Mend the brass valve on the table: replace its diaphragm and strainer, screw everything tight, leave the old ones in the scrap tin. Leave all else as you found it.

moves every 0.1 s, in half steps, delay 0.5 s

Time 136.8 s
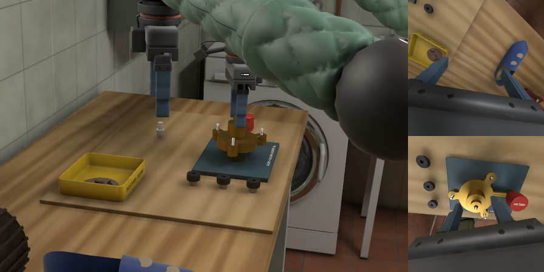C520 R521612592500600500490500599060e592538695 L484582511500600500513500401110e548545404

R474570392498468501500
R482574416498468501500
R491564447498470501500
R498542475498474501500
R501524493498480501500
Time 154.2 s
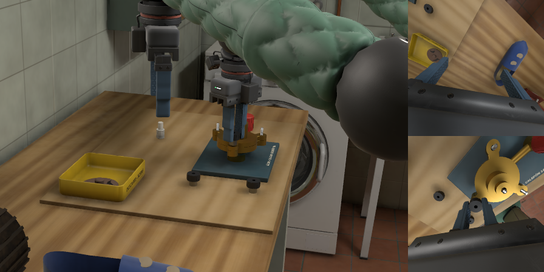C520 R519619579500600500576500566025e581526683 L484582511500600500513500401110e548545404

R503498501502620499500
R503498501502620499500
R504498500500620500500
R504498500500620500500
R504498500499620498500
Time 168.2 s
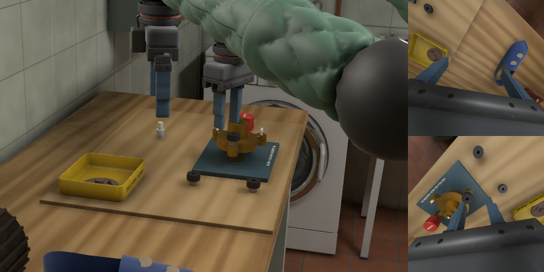C520 R514611575500600500445500417041e583508672 L484582511500600500513500401110e548545404

R475556476498390501500e444540474
R482554484501390502500e451534477
R488540488501398502500
R495526493500420500500
R498514496498446501500
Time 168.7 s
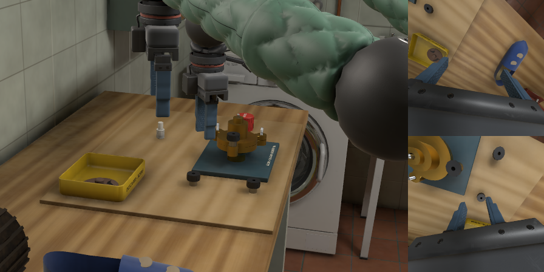C520 R503614566501600500542500409041e569516667 L484582511500600500513500401110e548545404

R501504497499472503500
hold
hold
hold
hold
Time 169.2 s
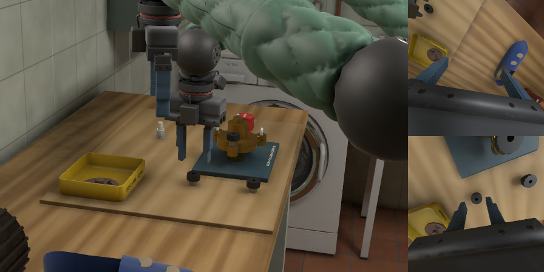C520 R498626563501600500596500471041e560524664 L484582511500600500513500401110e548544404

R503522497
R503544497
R503546497
R503528497500500500460
R504510498
R504500498
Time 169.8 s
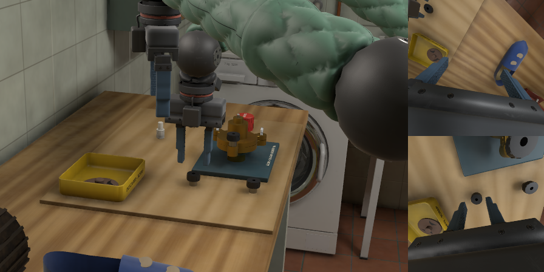C520 R498627563500600500598500479041e560526665 L484582511500600500513500401110e548544404

hold
R502496499500498500500
R502484499500482500500
R503468503500460500500e500510506
R507444517500430500500e514514522
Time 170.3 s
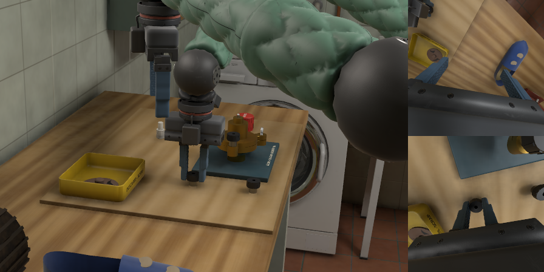C520 R498635563500600500598500479025e557528663 L484582511500600500513500401110e548544404

R514428533502406499500e530516540
R521420554500398500500e545520557
R527422571500396500500e559526569
R532432586500396500500e565538573
R532446593502398499500e566546570
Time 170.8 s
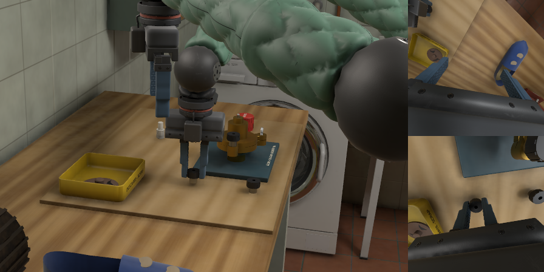C520 R498633563500600500600500492024e558528664 L484582511500600500513500401110e548544404

R532464593502398499500e565552568
R531480591500396500500e562558561
R528496577500394500500e551556548
R523504560500392500500e539548536
R515506537503406501500e518532518
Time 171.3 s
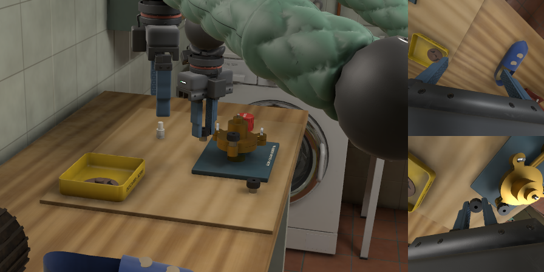C520 R504615578500600499570501572024e573534681 L484582511500600500513500401110e548545404

R510510518503428501500
R504506505500458500500
R502502499
hold
hold
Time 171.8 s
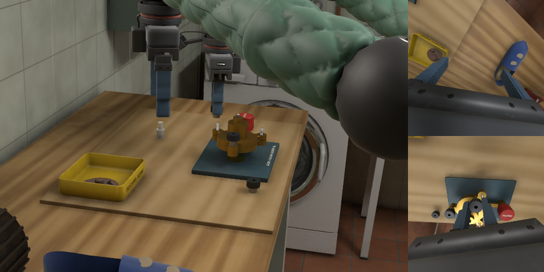C520 R510611599500600499485501599024e590548697 L484582511500600500513500401110e548545403

hold
hold
hold
R503496497
hold
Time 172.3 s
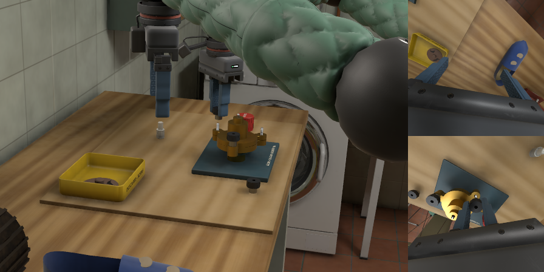C520 R511613602500600500452500588024e592551699 L484582511500600500513500401110e548545403

R503496497
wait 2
R501512497501492502500
R501526497503488501500
R503528497502490499500
R504520498
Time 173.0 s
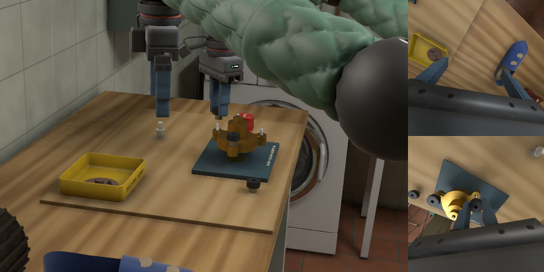C520 R511613602500600500452500588024e592551699 L484582511500600500513500401110e548545404

hold
R503500497
hold
hold
R502496499500500500500
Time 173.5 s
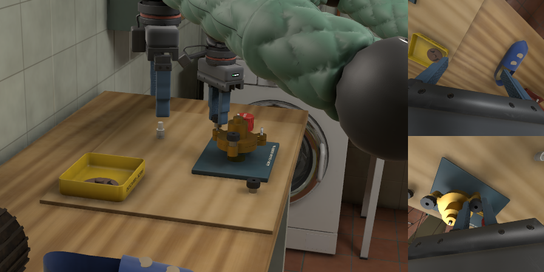C520 R511618602500600501447499585025e591551699 L484582511500600500513500401110e548545404

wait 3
R503498497498544501500
R503498497498590501500
R505498496500614500500e491492495
R505498496500614500500
R505498496500612500500
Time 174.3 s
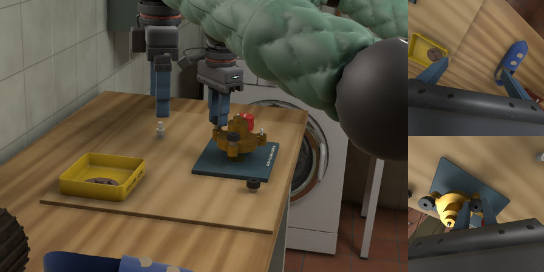C520 R511619602500600501447499585024e591552699 L484582511500600500513500401110e548545404

R505498496500612500500e491492493
R505498496500614500500
R503498497500616500500
R503498497501612502500e487492490
R503498497501612502500
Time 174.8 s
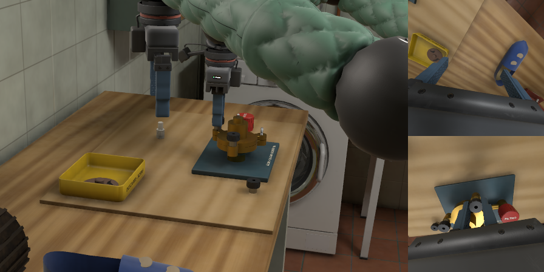C520 R511619602500600500524500597024e591550698 L484582511500600500513500401110e548545403

R503498497500614500500
R502498495500612500500e491488493
R502498495500614500500
R502498495500614500500
R502498495500612500500e491490493
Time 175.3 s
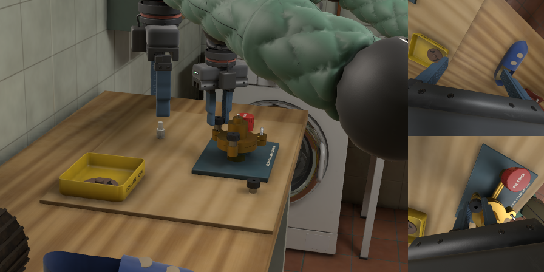C520 R511619602500600500595500531024e592548698 L484582511500600500513500401110e548545403

R503498497500612500500
R503498497501614502500
R503498497501614502500e490486491
R502498495500612500500
R502498495500612500500
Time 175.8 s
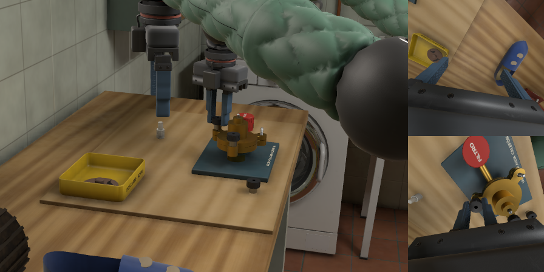C520 R511619602500600500577500437024e592545697 L484582511500600500513500401110e548545404

R503498497501618502500e492486490
R503498497501618502500
R503498497500620500500
R503496497500618500500e488482488
R503496497500618500500
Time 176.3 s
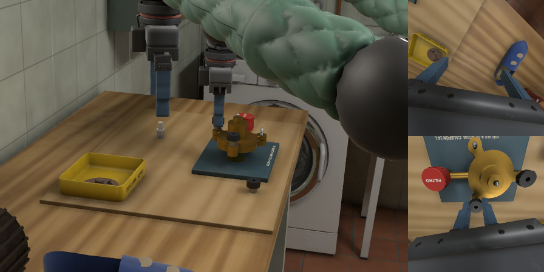C520 R511619602500600500499500400024e592542697 L484582511500600500513500401110e548545403

R503498497500608500510
R503498497500534500500e487494490
R503496497500448500500
R504498498500396500500e487518499
R502496499500382500500
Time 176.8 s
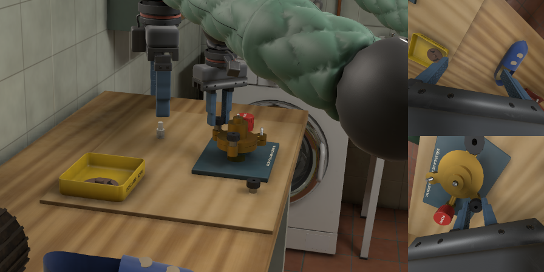C520 R511619602500600500408500461024e593538695 L484582511500600500513500401110e548545403

R504498498500380500500e487516499
R504496498500380500500
R504496498500384500500e487514499
R501496497500386500500
R501498497500388500500e486512497
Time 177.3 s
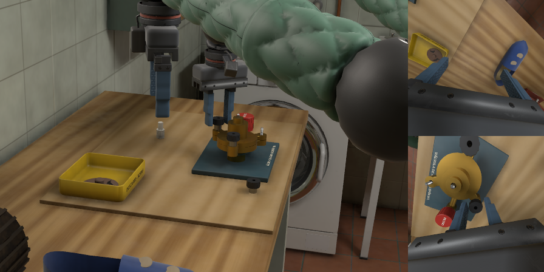C520 R511619601500600500415500447034e593538695 L484582511500600500513500401110e548545404

R502496499500386500500
R504496498500386500500
R504496498500384500500e488510498
R504496498500386500500
R502498499500388500500
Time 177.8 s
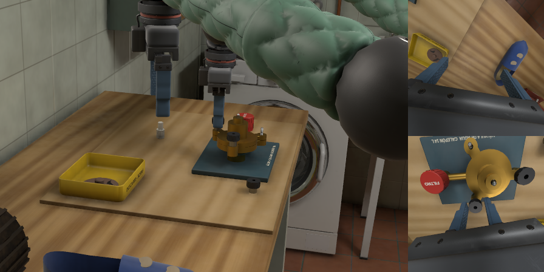C520 R511619602500600500493500400034e592542697 L484582511500600500513500401110e548545403

R501496497500386500500e488508498
R503496497500386500500
R504496498500386500500
R502496499501388502500e487508495
R502496499500386500500
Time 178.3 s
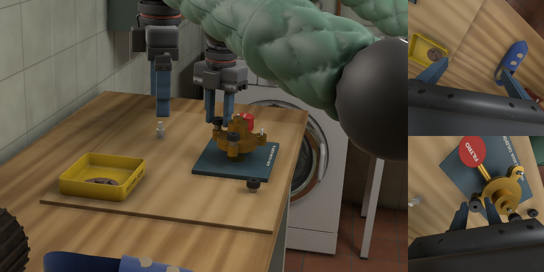C520 R511619602500600500586500450034e592546697 L484582511500600500513500401110e548545404

R504498498500384500500
R504496498500386500500e490508498
R504496498500388500500
R502498499500386500500
R501498497500386500500e488508496
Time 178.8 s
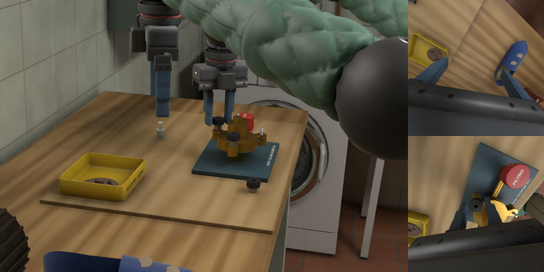C520 R511619602500600500589500546034e592548698 L484582511500600500513500401110e548545404

R501496497500386500500
R502496499500392500483
R502496499500456500500
R504498498500544500500e490500496
R505496496500598500500
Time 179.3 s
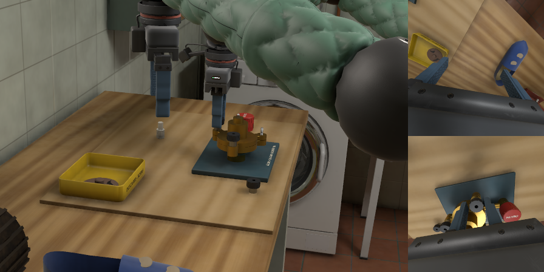C520 R511619602500600500509500600034e592550698 L484582511500600500513500401110e548545404

R505498496500616500500
R505498496500616500500e491492493
R505498496500618500490
R505498496500614500500
R505498496500614500500e491490493
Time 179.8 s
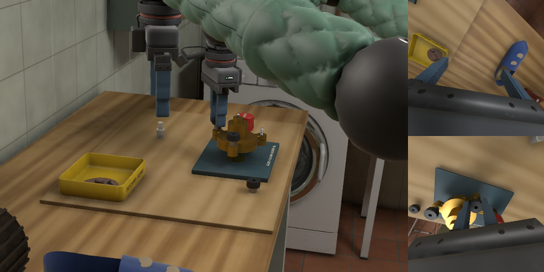C520 R511619602500600500479500598025e591551699 L484582511500600500513500401110e548545404

R505496496501618502500
R504496494500618500500e491490493
R504498494500618500500
R504498494500616500500e488494492
R504498494500616500500
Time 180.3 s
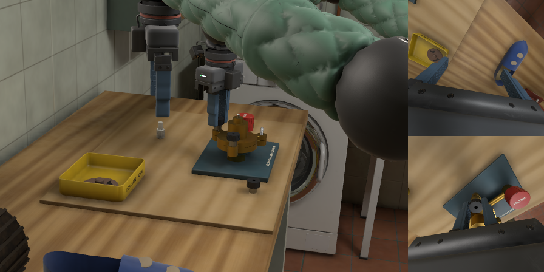C520 R511619602500600500571500571025e592549698 L484582511500600500513500401110e548545403

R502498495500616500500
R502496495500618500500e490486491
R502496495501618502500
R502496495501616502500
R502498495501616502500e490486491
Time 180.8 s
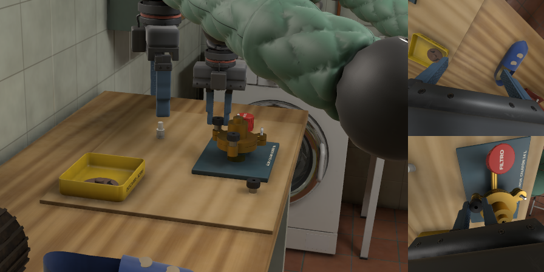C520 R511619602500600500598500478025e592547698 L484582511500600500513500401110e548545403

R502498495501614502500
R502498495501614502500
R502498495501616502500e488484488
R503498497500622500500
R503498497500622500500
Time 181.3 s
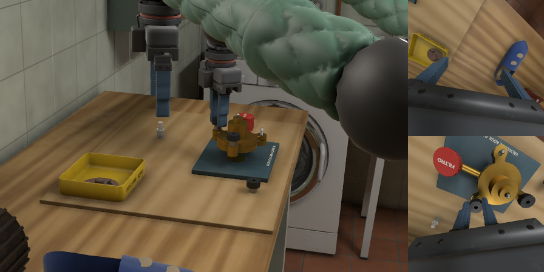C520 R511619602500600500532500405025e592544697 L484582511500600500513500401110e548545403

R503496497500620500500e491482489
R503496497500620500500
R503496497500618500500e488484488
R503496497500586500500
R503496497500542500500
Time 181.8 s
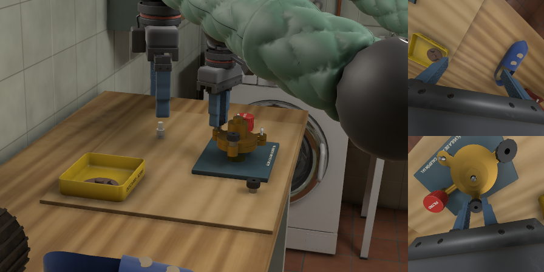C520 R511619602500600500436500424025e592541696 L484582511500600500513500401110e548545403

hold
hold
R503496497500452500510
R504496498500406500500e487514499
R504496498500382500500
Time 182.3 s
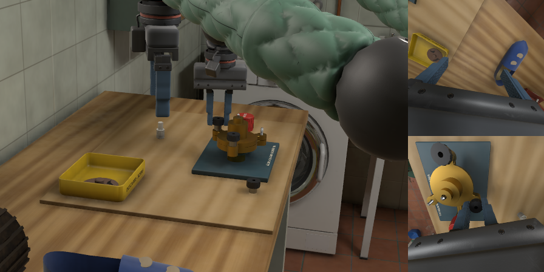C520 R511619602500600500400500502025e593537695 L484582511500600500513500401110e548545403

R504498498500382500500e487518501
R504498498500380500500
R502498499500380500500
R501496497500384500500e486512497
R503496497500386500500
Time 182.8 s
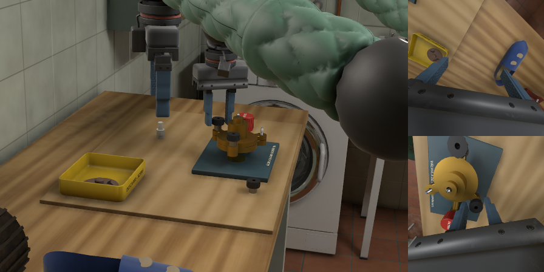C520 R511619602500600500407500464035e593538695 L484582511500600500513500401110e548545403

R504496498500388500500
R502496499500388500500e488510498
R502498499500388500500
R502498499500388500500e488512498
R502496499500388500500
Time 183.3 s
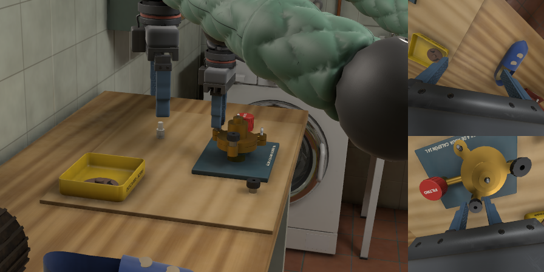C520 R511619602500600500485500401035e592542696 L484582511500600500513500401110e548545404

R504496498500384500500
R503496497500388500500e488508498
R503496497500386500500
R502498499500388500500
R502496499501388502500e487508495
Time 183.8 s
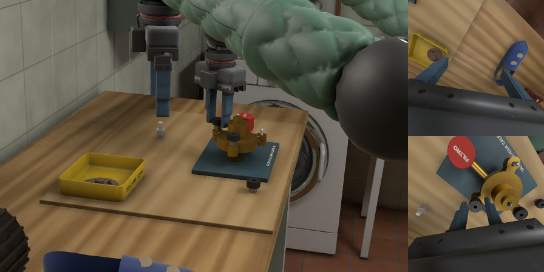C520 R511619602500600500576500435035e592545697 L484582511500600500513500401110e548545404

R504496498501386502500
R504496498500388500500e488510496
R502496499500386500500
R502498499500384500500
R504498498500388500500e490504496
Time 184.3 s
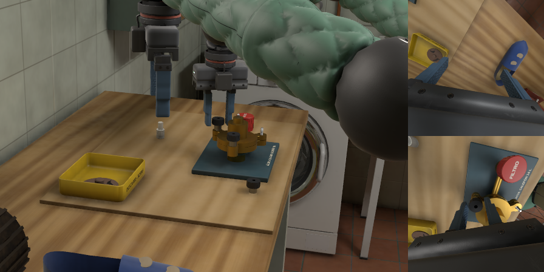C520 R511619602500600500596500529035e592547698 L484582511500600500513500401110e548545404

R503496497500386500500
R501496497500386500500e488510496
R502494499500396500483
R504498498500468500500
R504496498500550500500
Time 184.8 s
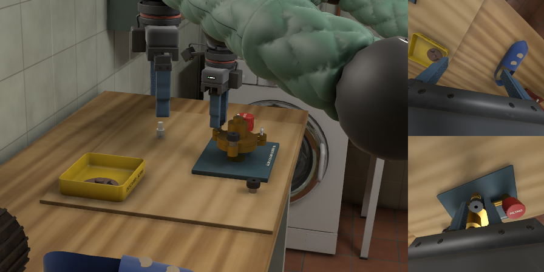C520 R511619602500600500527500596035e592550698 L484582511500600500513500401110e548545404

R504496498500600500500e491494495
R505496496500614500500
R505496496500616500500e488494492
R505496496500614500500
R505496496500614500490
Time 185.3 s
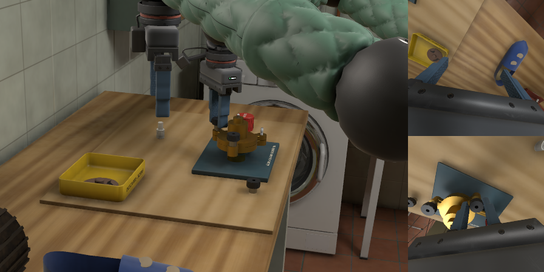C520 R511619602500600500463500593025e591551699 L484582511500600500513500401110e548545404

R505496496500618500500e490490491
R505496496500614500500
R505496496500614500500
R505496496500614500500e490486491
R503496497500616500500e488492492
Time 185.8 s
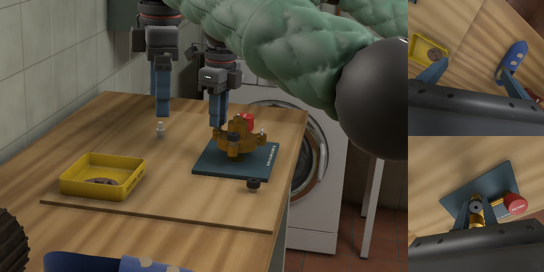C520 R511619602500600500557500582025e592550698 L484582511500600500513500401110e548545403

R503496497500614500500
R503496497500618500500e490488491
R503496497500616500500
R503496497500614500500e489488489
R503496497500616500500
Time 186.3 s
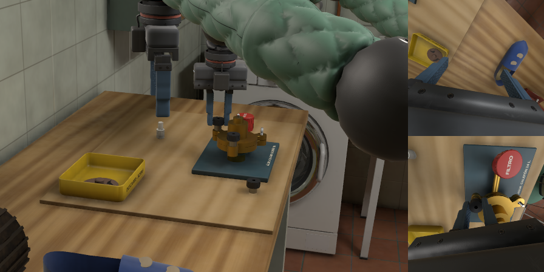C520 R511619602500600500600500496025e592547698 L484582511500600500513500401110e548545403

R503496497500614500500e489484489
R503496497500614500500e486488488
R503496497500616500500
R503496497500618500500e488484488
R503496497500616500500
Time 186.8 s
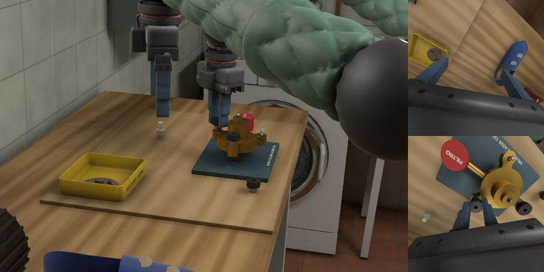C520 R511619602500600500549500413025e592545697 L484582511500600500513500401110e548545403

R503496497500620500500e488482488
R503496497500618500500
R503496497500620500500e488482488
R503496497500616500510
R503496497500542500509
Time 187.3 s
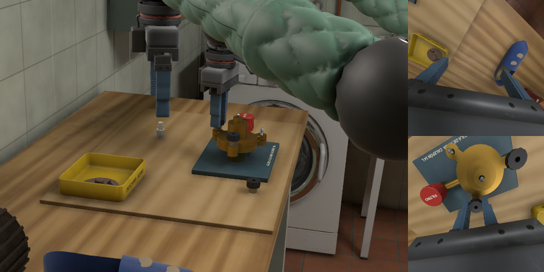C520 R511619602500600500451500413025e593542696 L484582511500600500513500401110e548545403

R503496497500454500500e488508496
R503496497500396500500
R504498498500382500500
R502496499500382500500e487514499
R504496498500382500500
